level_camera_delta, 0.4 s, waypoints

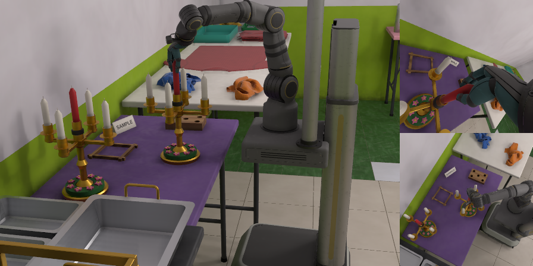R -99 406 1668, -2 100 0, -47 -1 88, 13, tips 13 26 104, 20 51 105, 6 53 105. Camera 1460, -1 36 93, 100 4 0

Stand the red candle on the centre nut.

R500512500500500500487t502520493i499492497m499490496
